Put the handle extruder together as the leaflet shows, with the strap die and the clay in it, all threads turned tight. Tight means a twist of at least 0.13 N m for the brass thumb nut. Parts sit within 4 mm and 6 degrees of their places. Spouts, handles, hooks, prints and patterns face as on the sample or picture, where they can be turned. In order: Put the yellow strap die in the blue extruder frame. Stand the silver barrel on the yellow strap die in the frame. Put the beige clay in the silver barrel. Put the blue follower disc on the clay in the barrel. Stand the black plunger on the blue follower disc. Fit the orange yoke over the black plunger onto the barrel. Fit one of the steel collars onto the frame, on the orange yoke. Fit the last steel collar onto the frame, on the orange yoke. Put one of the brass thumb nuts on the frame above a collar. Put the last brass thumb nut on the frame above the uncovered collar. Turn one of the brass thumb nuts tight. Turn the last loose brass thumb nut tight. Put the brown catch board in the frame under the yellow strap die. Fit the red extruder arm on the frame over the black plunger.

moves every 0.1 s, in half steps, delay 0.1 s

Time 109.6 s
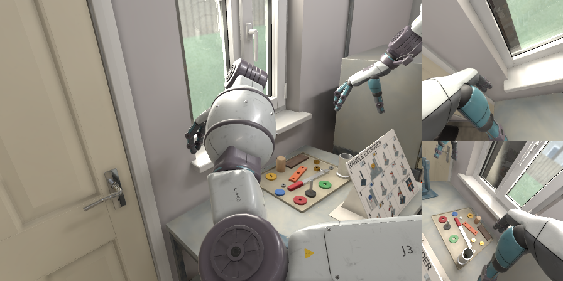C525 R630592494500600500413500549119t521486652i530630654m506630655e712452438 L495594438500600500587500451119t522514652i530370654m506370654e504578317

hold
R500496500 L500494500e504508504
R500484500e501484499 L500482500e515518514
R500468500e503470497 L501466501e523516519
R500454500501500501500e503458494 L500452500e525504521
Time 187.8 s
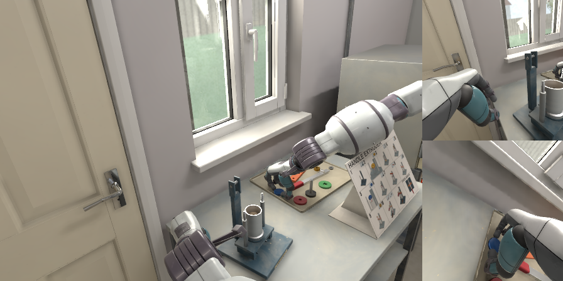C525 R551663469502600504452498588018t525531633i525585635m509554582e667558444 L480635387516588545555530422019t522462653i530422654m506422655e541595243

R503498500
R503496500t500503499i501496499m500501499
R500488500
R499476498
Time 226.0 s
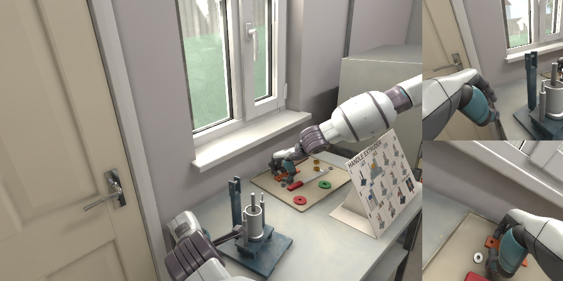C525 R558664493491600500451496587011t524536632i526580635m509554587e673553445 L480635387516588545555530422019t522462653i530422654m506422655e541595243

Rm500500496
Rm500500496
hold
Rm500500496
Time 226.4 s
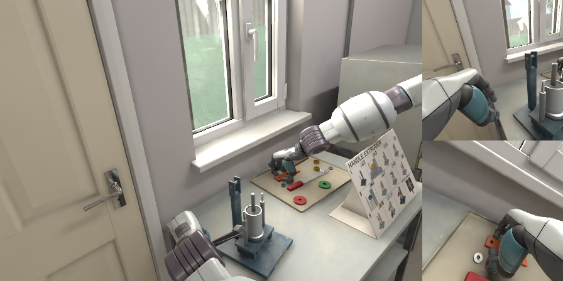C525 R558664493491600500451496587011t524536632i526580635m509554583e673553445 L480635387516588545555530422019t522462653i530422654m506422655e541595243

R500506500
R500504500m500501497
R500502500e497494502
R500492500
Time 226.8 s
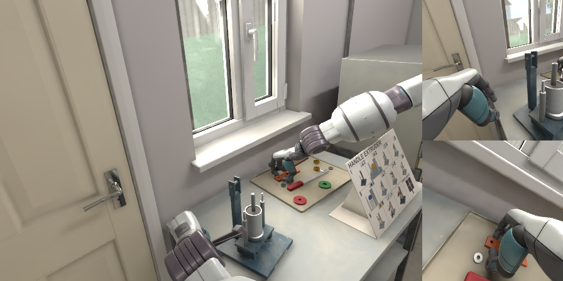C525 R558663493491600500451496587011t524536633i526579635m509555580e673553446 L480635387516588545555530422019t522462653i530422654m506422655e541595243

R498478501m500501499
R500468500
R501464502
R501470502
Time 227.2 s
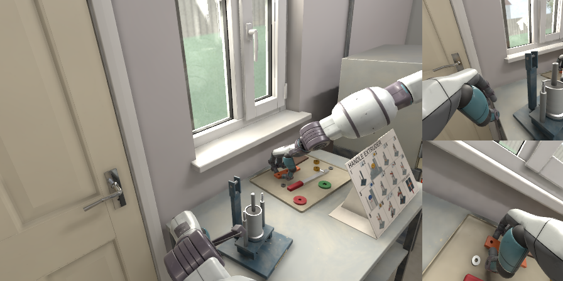C525 R558658494491600500451495587011t524536633i526579635m509556579e675549446 L480635387516588545555530422019t522462653i530422654m506422655e541595243

hold
hold
hold
hold
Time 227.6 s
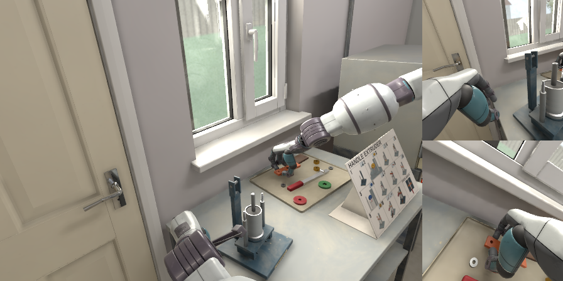C525 R558656494491600500451495587011t524536633i526579635m509556579e675549447 L480635387516588545555530422019t522462653i530422654m506422655e541595243

hold
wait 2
R500488500
R499474498
R498452497
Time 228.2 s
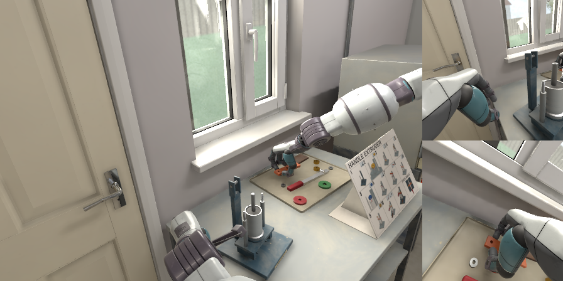C525 R558655494491600500451495587011t524536633i526579635m509556579e676547447 L480635387516588545555530422019t522462653i530422654m506422655e541595243

R497436490
R490426477
R482430461499496498500
R470438442499492498500
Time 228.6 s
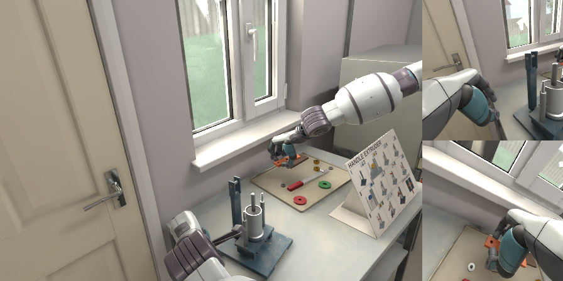C525 R556641490491600501451495587011t524536633i526579635m509556579e679541448 L480635387516588545555530422019t522462653i530422654m506422655e541595243

R463448425499490498500e492486503
R458456413498490497500e487492503
R456458410499490498500e481500502
R456464407499488498500
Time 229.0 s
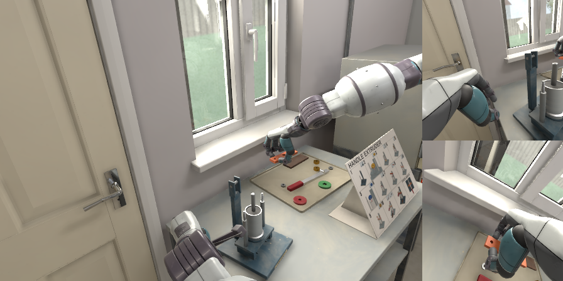C525 R548630474492600499445496584011t524536633i526579635m509556579e677540449 L480635387516588545555530422019t522462653i530422654m506422655e541595243

R458462409499488498500
R456460410498490497500
R456460410498490497500
R455462409499488498500
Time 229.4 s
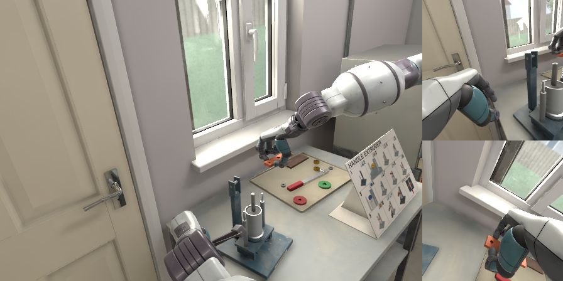C525 R539621454493600498439497579011t524536633i526579635m509556579e671543448 L480635387516588545555530422019t522462653i530422654m506422655e541595243

R455462409499488498500e456510499
R456462407499488498500
R458460409499490498500
R458462409499490498500
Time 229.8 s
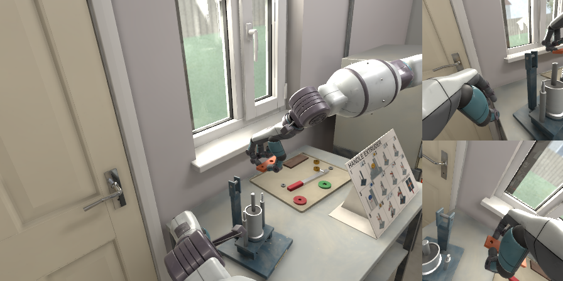C525 R529612432494600497432498573011t524536633i526579635m509556579e661546448 L480635387516588545555530422019t522462653i530422654m506422655e541595243

R455460409499488498500
R455462409499488498500e434512490
R456464407499490498500e432510487
R456470410499490498500e429514484
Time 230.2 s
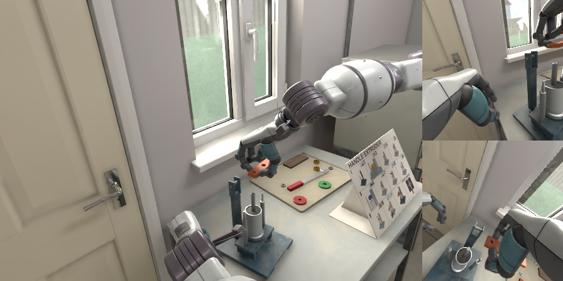C525 R519604412495600496426499567011t524536633i526579635m509556579e648549445 L480635387516588545555529422019t522462653i530422654m506422655e541595243

R461482417499490498500
R472518438499492498500
R483542465
R495546486
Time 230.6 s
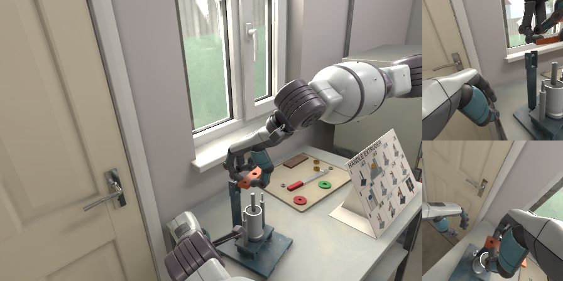C525 R513606398497600495422500563011t525536633i526579635m509556579e637554441 L480635387516588545555530422019t522462653i530422654m506422655e541595243

R499530498
R501516502
hold
R500500500
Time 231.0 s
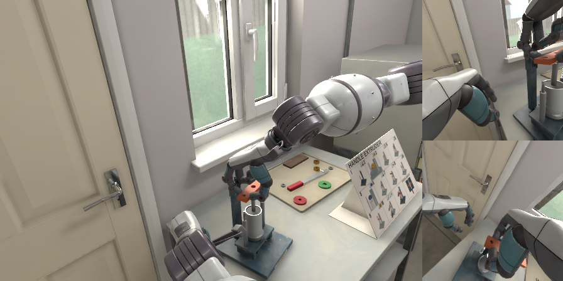C525 R513611398496600495422500563011t525536633i526579635m509556579e637557441 L480635387516588545555530422019t522462653i530422654m506422655e541595243

hold
hold
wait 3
R500502500502502499500
R498506501
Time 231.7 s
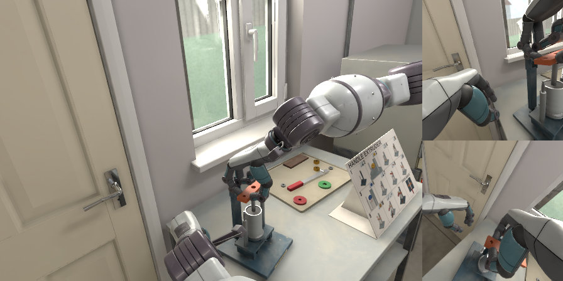C525 R513611398496600496423500564011t525536633i526579635m509556579e637557441 L480635387516588545555530422019t522462653i530422654m506422655e541595243

R496512501503502500500
R497514500504502499500
R499516498
R500516500e499500498
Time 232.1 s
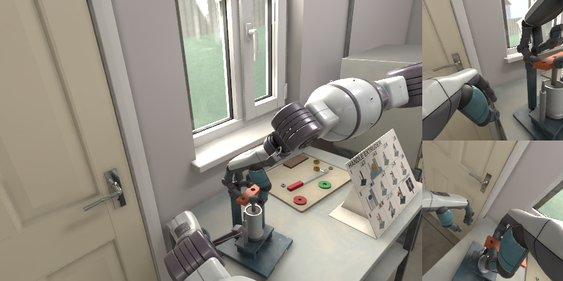C525 R512614398497600497424499564011t525536633i526579635m509556579e636558440 L480635387516588545555530422019t522462653i530422654m506422655e541595243

R500522500e502502499
R502524499e502506499
R503528498
R500524500
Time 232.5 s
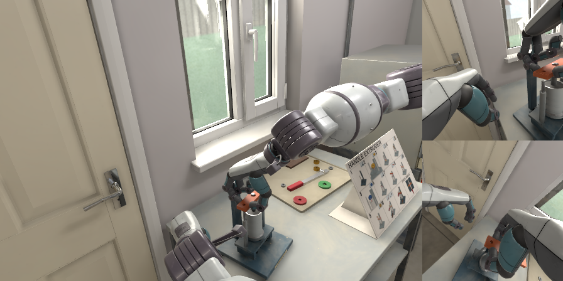C525 R512619398497600497423499564011t524536633i526579635m509556579e636559439 L480635387517588545555529422019t522462653i530422654m506422655e541595243

R500522500
R500522500
R500524500
R500528500
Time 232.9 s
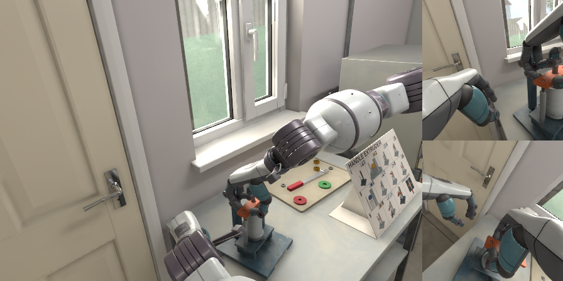C525 R512624398497600497423499564011t525536633i526579635m509556579e636562438 L480635387516588545555530422019t522462653i530422654m506422655e541595243

R502524499
R500516500
R500506500
hold
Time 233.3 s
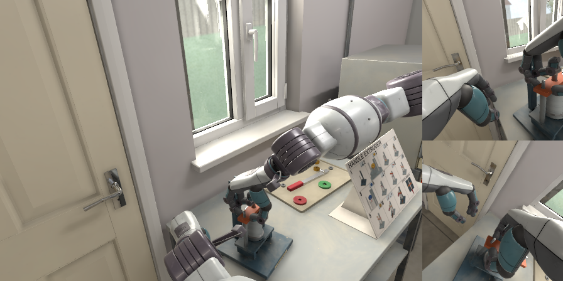C525 R512628398497600497423499564011t525536633i526579635m509556579e637563438 L480635387516588545555530422019t522462653i530422654m506422655e541595243

hold
hold
R500500500t501512495i502489495
Rt500501500i500499500
Rt500499500i500501500
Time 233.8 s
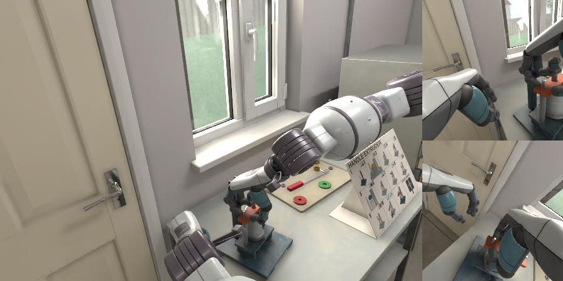C525 R512628398497600498423499564012t524536633i527580635m509556579e637563438 L480635387516588545555530422019t522462653i530422654m506422655e541595243

hold
Rt500499500i500501500
Rt500498500
Rt500496500i499502499
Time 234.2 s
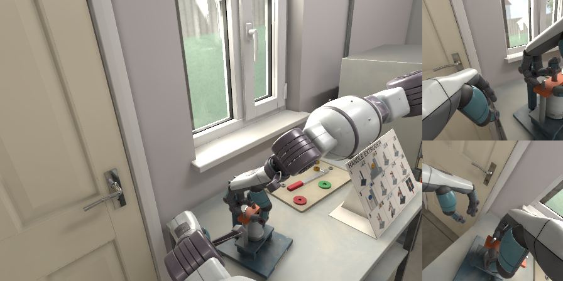C525 R512628398497600498423499564015t524533633i526582636m509556579e637563438 L480635387516588545555530422019t522462653i530422654m506422655e541595243

Ri499502500
Rt500499500i500502500m500500501
Rt500501500m500499506
Ri500501500m500498509
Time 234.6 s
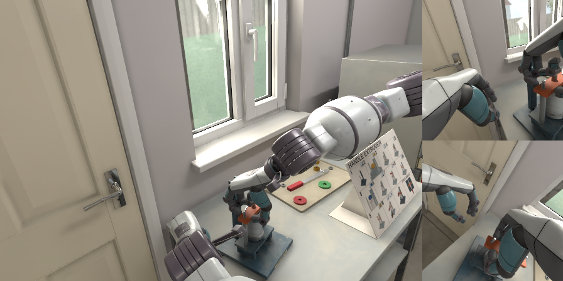C525 R512628398497600498423499564018t524531633i526584635m509555581e637563438 L480635387516588545555530422019t522462653i530422654m506422655e541595243

Rm500498509
Rm500500507
Rm500501505
hold
